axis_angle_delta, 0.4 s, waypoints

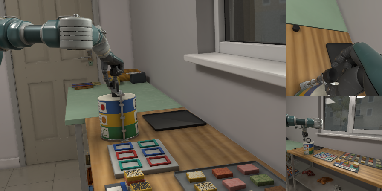R 472 -271 1051, 0 0 -100, 98 20 0, 22, tips 13 22 124, 17 72 125, 7 45 69, -10 41 63, -22 41 56. Base. Camera -594 -1382 1272, 74 65 -18, 65 -76 -7

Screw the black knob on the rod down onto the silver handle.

position: 0.0 0.0 0.0; rotation: -0.14 -0.06 -0.99 0.6; gripper: 0.4; thumb: -1.3 1.3 0.0; index: 1.4 -1.3 0.0; middle: 0.0 0.0 -0.1; ring: 0.0 0.0 0.0; little: 0.0 0.0 -0.1
base: 0.1 0.1 0.0
